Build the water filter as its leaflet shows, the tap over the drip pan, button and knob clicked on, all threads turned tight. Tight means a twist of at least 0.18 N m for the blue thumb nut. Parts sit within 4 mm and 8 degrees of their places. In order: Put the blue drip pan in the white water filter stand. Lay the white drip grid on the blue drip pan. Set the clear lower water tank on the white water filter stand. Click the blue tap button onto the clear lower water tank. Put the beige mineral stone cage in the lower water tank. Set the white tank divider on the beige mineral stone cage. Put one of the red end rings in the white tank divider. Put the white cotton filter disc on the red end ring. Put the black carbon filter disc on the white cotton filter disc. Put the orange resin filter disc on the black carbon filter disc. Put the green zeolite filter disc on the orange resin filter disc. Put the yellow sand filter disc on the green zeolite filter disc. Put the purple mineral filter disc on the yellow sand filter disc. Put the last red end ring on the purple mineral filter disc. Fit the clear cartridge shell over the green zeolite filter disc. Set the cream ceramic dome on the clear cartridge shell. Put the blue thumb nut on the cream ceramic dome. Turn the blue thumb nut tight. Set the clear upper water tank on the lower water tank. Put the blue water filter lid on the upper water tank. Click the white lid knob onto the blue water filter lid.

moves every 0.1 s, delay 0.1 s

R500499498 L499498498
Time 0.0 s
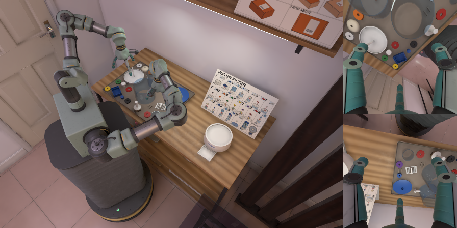C554 R481755460500600500450500587142t500418647i571541647m429541647e504707395 L420754527500600500550500414142t500582647i571459647m429459647e353671526

R502499490
R506501478
R512502462 L500499499
R517503449
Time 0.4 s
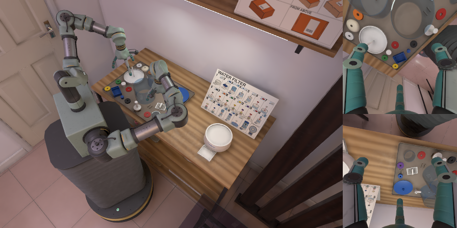C554 R482755457500600500450500587142t500418647i571541647m429541647e504707392 L419754527500600500550500414142t500582647i571459647m429459647e353671526

R521504440
R522504436
R522504435
R521504436
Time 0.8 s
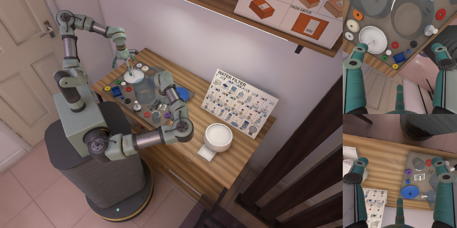C554 R489757438500600500450500586142t500418647i571541647m429541647e510709375 L420754527500600500550500413142t500582647i571459647m429459647e353671526

R521504436
R521505436
R521505436
R521505437 L499498498
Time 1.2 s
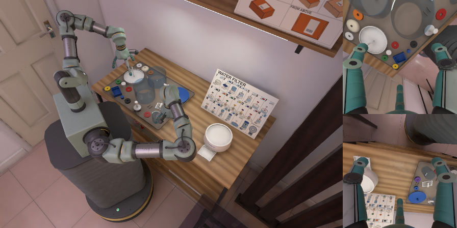C554 R497758417500600500450500586142t500418647i571541647m429541647e512711352 L420754527500600500550500414142t500582647i571459647m429459647e353671526

R519504444
R515502454
R510501469
R505500483
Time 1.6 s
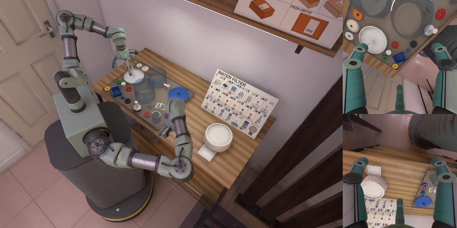C554 R503760399500600500450500586142t500418647i571541647m429541647e508712331 L420753527500600500550500414142t500582647i571459647m429459647e353671526

hold
hold
hold
hold
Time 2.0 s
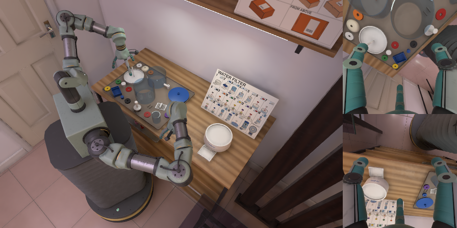C554 R504760396500600500450500586142t500418647i571541647m429541647e507713327 L420754527500600500550500414142t500582647i571459647m429459647e353671526

hold
hold
R498498499
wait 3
B501499500
B504494498
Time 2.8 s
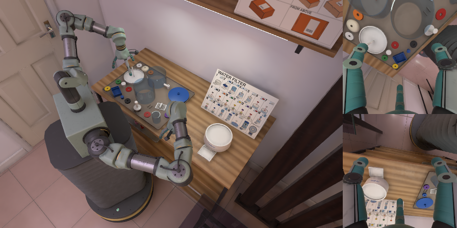C554 R504760396500600500450500587142t500418647i571541647m429541647e507712327 L420753527500600500550500414142t500582647i571459647m429459647e353671526

B509484494
B515471489
R504501495 B521460485
B526451481
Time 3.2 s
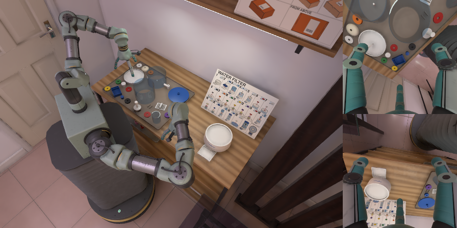C554 R508759393501600499451501587142t500418647i571541647m429541647e511712322 L426754524500600499549499413142t500582647i571459647m429459647e361671523

B530445479
B532441477
B533439477
B532440477
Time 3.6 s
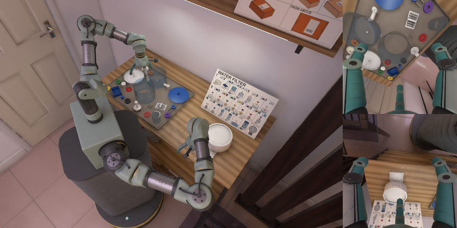C554 R529760371500600500456500590142t500418647i571541647m429541647e527712302 L455753508500600500544500410142t500582647i571459647m429459647e388671511

B531443479
B528449480
B524456483
B518466487
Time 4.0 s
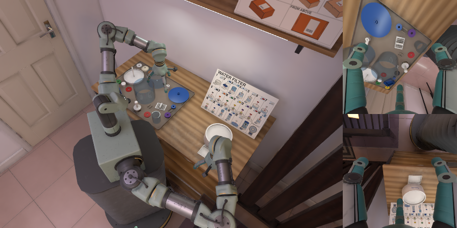C554 R549760349500600500462500592142t500418647i571541647m429541647e543712280 L483753489499600500538500408142t500582647i571459647m429459647e416671497

B512478492
B506490496
hold
hold
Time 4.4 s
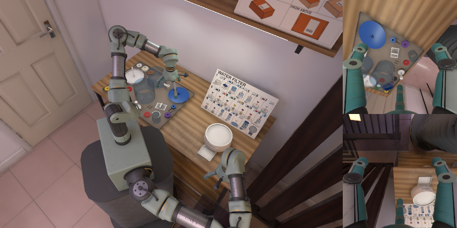C554 R558760338500600500464500593142t500418647i571541647m429541647e550712270 L496753480499600500536501407142t500582647i571459647m429459647e428671490

hold
hold
hold
hold
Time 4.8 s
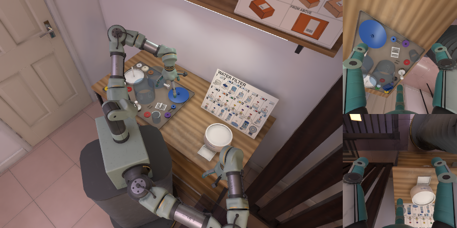C554 R557760339500600500464500593142t500418647i571541647m429541647e549712270 L495754482500600500536500407142t500582647i571459647m429459647e429671490

hold
hold
hold
L499498501
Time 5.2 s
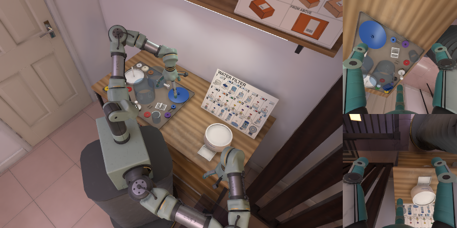C554 R557760339500600500464500593142t500418647i571541647m429541647e549712270 L495753481500600500536500407142t500582647i571459647m429459647e429671490

L498497502501499500500
L497495506502498500500
L494492511503496499500
L491490516504495499500
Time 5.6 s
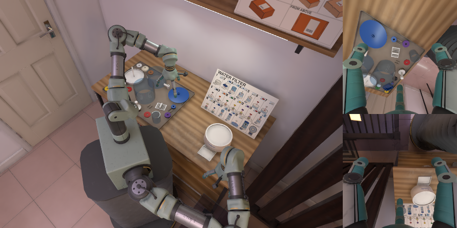C554 R557760339500600500464500593142t500418647i571541647m429541647e549712270 L495753482500600501537501407142t500582647i571459647m429459647e428671490

L488487520505493499500
L485484525507491499500
L482482529508489499500
L479480532508488499500
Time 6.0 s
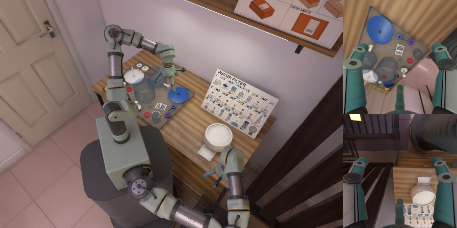C554 R557760339500600500464500593142t500418647i571541647m429541647e549712270 L492750489501600506543505410142t500582647i571459647m429459647e424670489

L475478535508487498500
L470476537509485498500
L465475539509483498500
L460475539509481498500
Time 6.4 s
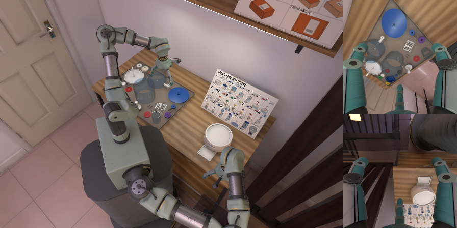C554 R557760339500600500464500593142t500418647i571541647m429541647e549712270 L484743500501599515556511418142t500582647i571459647m429459647e414668486

L455475539509480497500e465501489
L450476538508479497500e462505489
L446479537507478497500e461509490
L442482535506477497500e461510488
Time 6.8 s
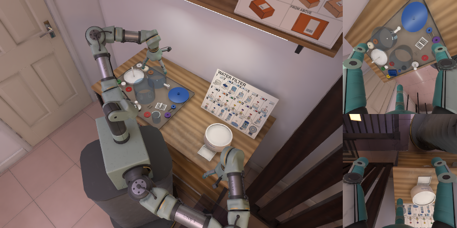C554 R557760339500600500464500593142t500418647i571541647m429541647e549712270 L470735514500597525573516434142t500582647i571459647m429459647e402668482

L438486532505476496500e461513488
L436490529504476496500e460517488
L434495525503475496500e461521489
L434501521501475496500e463524490
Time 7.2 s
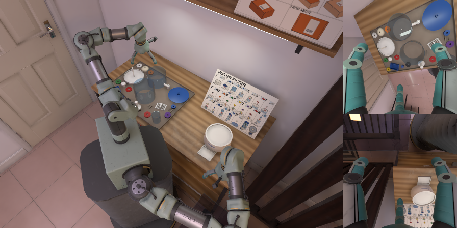C554 R557760339500600500464500593142t500418647i571541647m429541647e549712270 L450730525498595530589515457142t500582647i571459647m429459647e387673478

L435507517500475496500e465527491
L436512514498476496500e466530491
L439518510497477496500e469533492
L443522507496478495500e471535493
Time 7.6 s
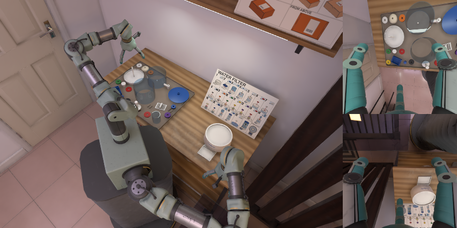C554 R557760339500600500464500593142t500418647i571541647m429541647e550712270 L429732532495596529598510483142t500582647i571459647m429459647e374681474

L448527504495478496500e474537494
L453529501495479496500e478536495
L459532499494481496500e481537496
L464533497493483496500e484538497
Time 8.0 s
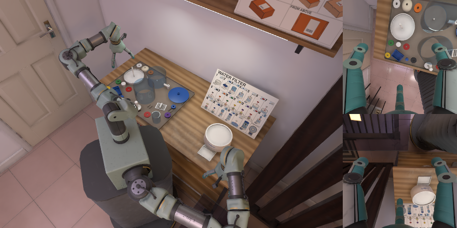C554 R557760339500600500464500593142t500418647i571541647m429541647e550712270 L411741534494597522600504508142t500582647i571459647m429459647e365694471

L469534495493485496500e487536498
L474534494493486496500e489536498
L479533493493487497500e492532499
L484531493493488497500e494529499
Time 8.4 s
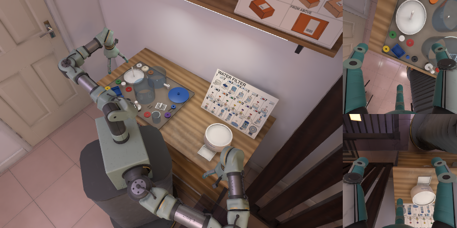C554 R557760339500600500464500593142t500418647i571541647m429541647e550712270 L400752532496599513597500526142t500582647i571459647m429459647e360706470

L488528493494490498500e496527500
L491525494494492498500e498525501
L493522494495493498500e498522500
L495519495495494498500e499518500
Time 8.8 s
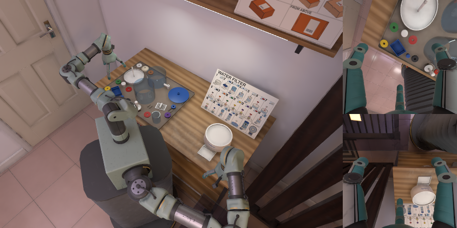C554 R557760339500600500464500593142t500418647i571541647m429541647e550712270 L395763530498600506592500538142t500582647i571459647m429459647e358716469

L496515495e500513501
L497511496497497499500e500512501
L498506497
hold
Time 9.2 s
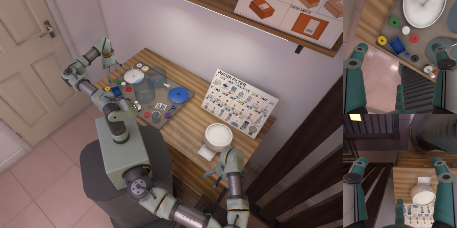C554 R557760339500600500464500593142t500418647i571541647m429541647e550713270 L394769529500600501590500543142t500582647i571459647m429459647e357721469

hold
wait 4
L499498498
L499497497
hold
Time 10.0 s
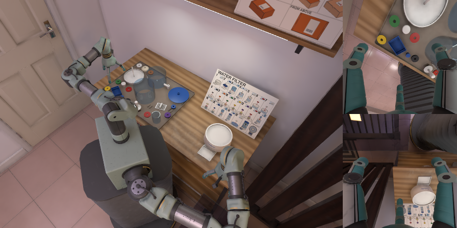C554 R557760339500600500464500593142t500418647i571541647m429541647e550712270 L394770529500600500590500544142t500582647i571459647m429459647e357722470

hold
hold
Lt500499500i499500500m501500500
Lt500491500i492505500m508505500
Lt500488500i490506500m510506500
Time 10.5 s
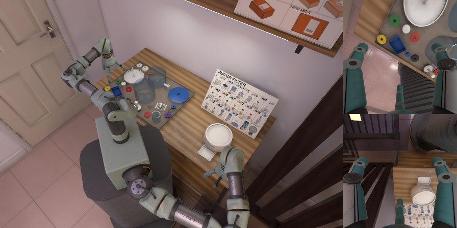C554 R557760339500600500464500593142t500418647i571541647m429541647e550712270 L394769528500600500590500544142t500581647i570459647m430459647e357722469

Lt500489500i490506500m510506500
Lt500492500i492505500m508505500
Lt500494500i496502500m504502500
Lt500497500i499500500m501500500
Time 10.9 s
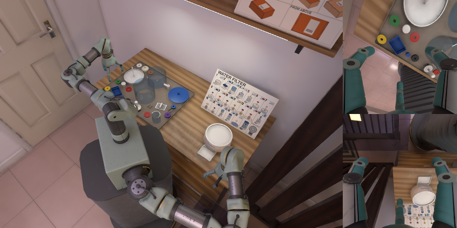C554 R557760339500600500464500593142t500418647i571541647m429541647e550712270 L394769528500600500590500544119t500568647i558467647m442466647e357722469

Lt500497501i488507501m512507501
Lt500502500i498501500m502501500
Lt500497500i493504500m507504500
Lt500482500i481511499m519511499
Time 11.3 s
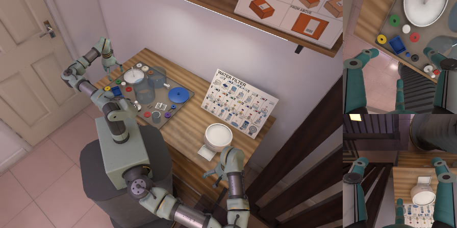C554 R557760339500600500464500593142t500418647i571541647m429541647e550712270 L394769528500600500590500544108t500566647i552470647m448470648e357722469

L500507499t500499499i504498499m496498499
L500519499500499500500t500504499
L500536499
L499550499e500530498
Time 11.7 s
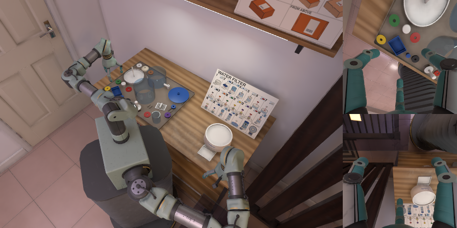C554 R557760339500600500464500593142t500418647i571541647m429541647e550712270 L394773528500600500590500544106t500562647i552470647m448470647e357723469

L499559499e501537497
L499563499e502540496
L500561499e504537497
L500558498e504533496
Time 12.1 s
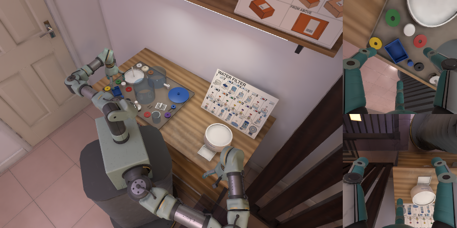C554 R557760339500600500464500593142t500418647i571541647m429541647e550712270 L394793528500600499589500545113t500564646i556468646m444468646e357734468

L500548498e504528496
L499537498
L499525499
L499517499
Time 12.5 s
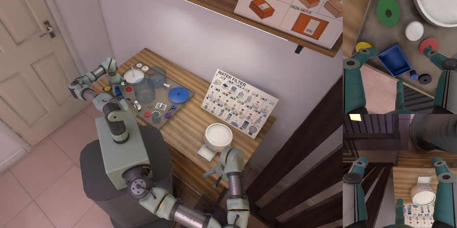C554 R557760339500600500464500593142t500418647i571541647m429541647e550712270 L394809528500600500590500544113t500564646i556468646m444468646e359744468

L500510499
L500505499
L500501499
hold
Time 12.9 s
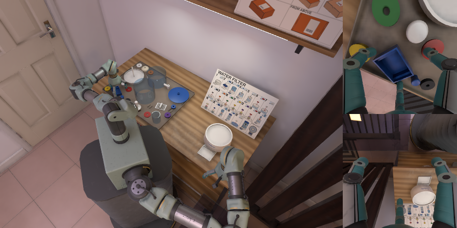C554 R557760339500600500464500593142t500418647i571541647m429541647e550712270 L394813528500600500590500545113t500564646i556468646m444468646e360746467

hold
Lt500493500i495503500m505503500
hold
hold
Lt500499500i495503500m505503500
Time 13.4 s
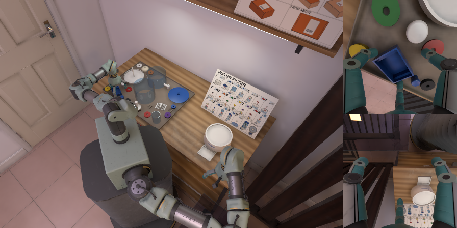C554 R557760339500600500464500593142t500418647i571541647m429541647e550712270 L394813528500600500590500544103t500559646i552470646m448470646e360746467

Li495503500m505503500
Lt500499500i495503500m505503500
Lt500497500i495503500m505503500
Lt500496500i499500500m501500500
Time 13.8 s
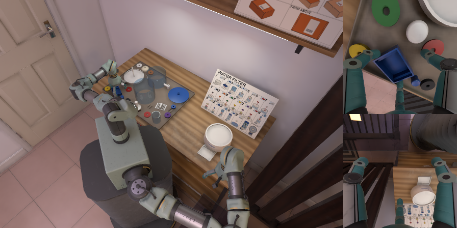C554 R557760339500600500464500593142t500418647i571541647m429541647e550712270 L394813528500600500590500544096t500558646i548473646m452473646e360746467

Lt500496500
Lt500497500i500499500
Lt500497500
Lt500497500
Lt500496500
Lt500495500
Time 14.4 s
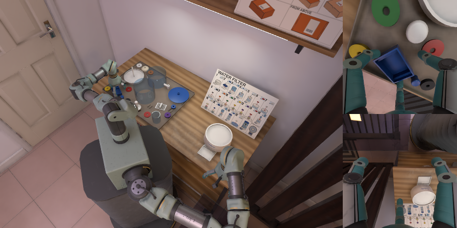C554 R557760339500600500464500593142t500418647i571541647m429541647e550712270 L394813528500600500590500544092t500552646i548473646m452473646e360746467

Lt500495500
Lt500495500
Lt500495500
Lt500495500
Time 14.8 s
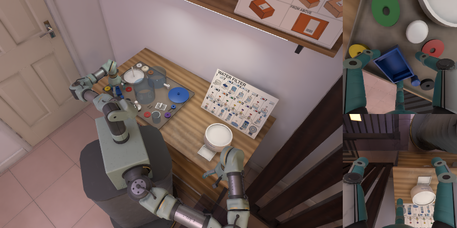C554 R557760339500600500464500593142t500418647i571541647m429541647e550712270 L394813528500600500590500544088t500546646i548473646m452473646e360746467

Lt500495500
Lt500495500
Lt500495500
Lt500495500
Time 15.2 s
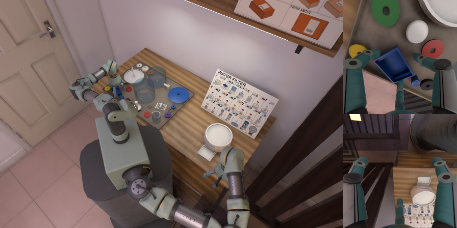C554 R557760339500600500464500593142t500418647i571541647m429541647e550712270 L394813528500600500590500544084t500540647i548473646m452473646e360746467

Lt500495500
Lt500495500
Lt500495500
Lt500495500
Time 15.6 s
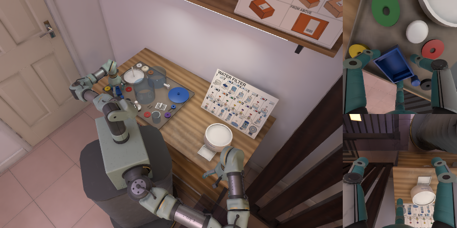C554 R557760339500600500464500593142t500418647i571541647m429541647e550712270 L394813528500600500590500544080t500534647i548473646m452473646e360746467

Lt500495500
Lt500495500
Lt500495500
Lt500495500
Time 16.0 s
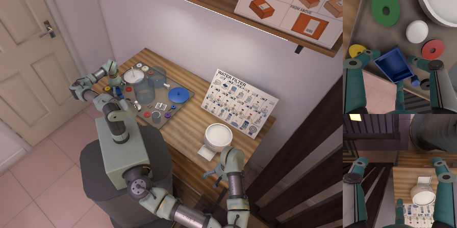C554 R557760339500600500464500593142t500418647i571541647m429541647e550712270 L394813528500600500590500544076t500527646i548473646m452473646e360746467

Lt500495500
Lt500495500
Lt500499499i496502500m504502500
Lt500496498i490506500m510506500
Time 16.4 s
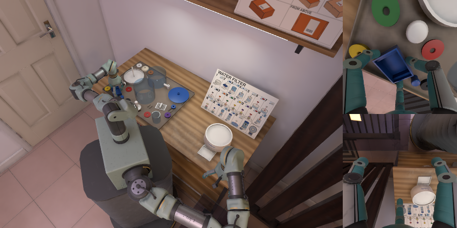C554 R557760339500600500464500593142t500418647i571541647m429541647e550712270 L394813528500600500590500544073t500523647i549472646m452472646e360746467

Lt500492496i484509499m516509499
Lt500490496i483509499m516509499
L499495499
L499481499i484507499
L500464499e496483501
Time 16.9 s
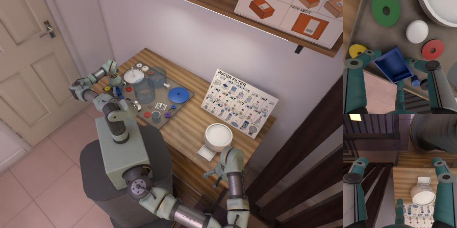C554 R557760339500600500464500593142t500418647i571541647m429541647e550712270 L394813528500600500590500545069t500522646i547474647m454474647e360746467

L504446497500501500500t500492497m516507499e495473503
L509437495500503500500e495468503
L519434491500507500500e499466508
L529436487500512500500
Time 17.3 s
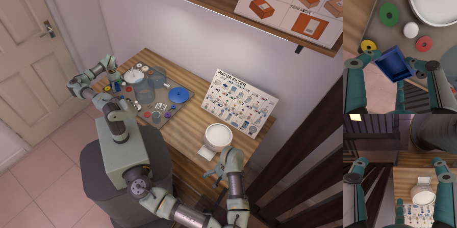C554 R557760339500600500464500593142t500418647i571541647m429541647e550712270 L395799528500600500590500544069t500522646i547474647m454474647e358739468

L539441483500515500500
L545447480500518500500
L551456478500520500500e516478521
L556466476499522500500e521486525
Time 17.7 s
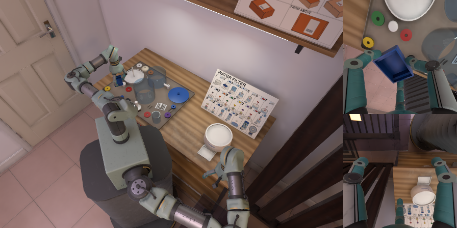C554 R557760339500600500464500593142t500418647i571541647m429541647e550712270 L406779523500600501596500530069t500522646i547474647m454474647e359728471

L560478474499523500500e525492528
L562487473499524500500m517506498e529495530
L563493473500525500500e535497532
L563496473500525499500e538500532
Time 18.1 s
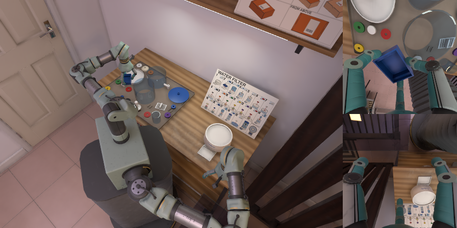C554 R557760339500600500464500593142t500418647i571541647m429541647e550712270 L425770516500600500600500504069t500522646i547474647m454474647e366724480

L563497473500525499500e543500533
L563498473499525499500
L563498472500525500500
L563499472500525500500
